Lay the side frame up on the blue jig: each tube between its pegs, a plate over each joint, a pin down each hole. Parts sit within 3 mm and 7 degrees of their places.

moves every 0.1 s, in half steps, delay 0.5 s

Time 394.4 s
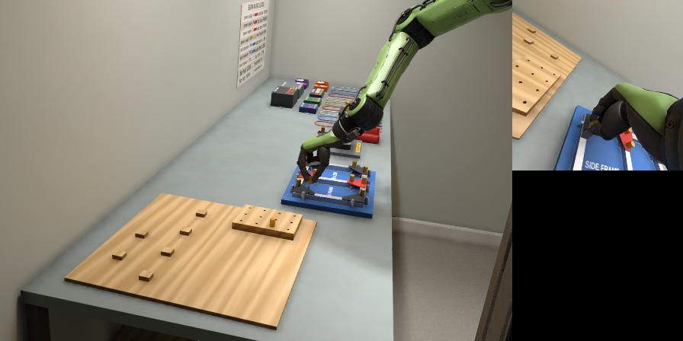C521 R545625575495600503409494541003t514536624i524555625m506555625r490543556e607529605

R500516500497490497500t503514495
R500516500498500499500
R500518500500506500500
R500516500500508500500
R501514498500508500500
R501508498500506500500
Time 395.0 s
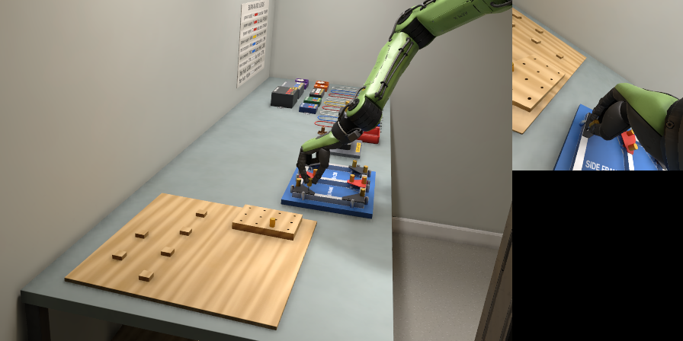C521 R545627575497600501407496535003t515536624i524555625m506555625r490543556e607529605

R501504498
hold
R500500500
hold
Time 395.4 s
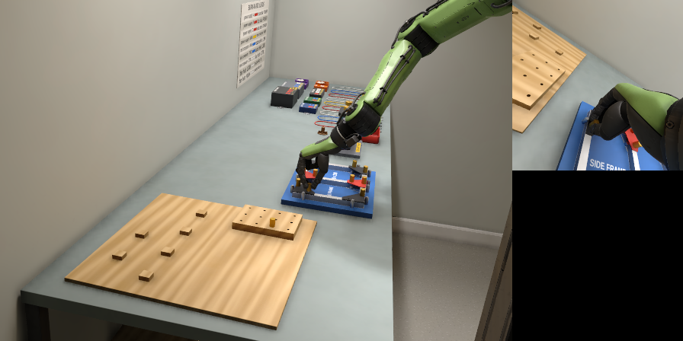C521 R545631575497600501408497539003t515537624i524555626m506555625r490543556e610534604

hold
Rt501507498i499495498m500497498
Rt500501500i500499500m500499500
Rt500499500i500502500m500501500
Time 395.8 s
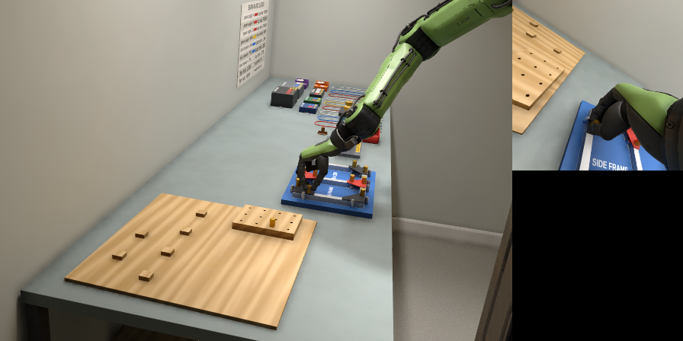C521 R545631575497600501409497541003t515537624i524555626m506555625r490543556e611536603

Rt500498500i500503500m500503500
Rt500497500i500504500m500504500
Rt500496500i500504500m500504500
Rt500498500i500504500m500504500r500499502
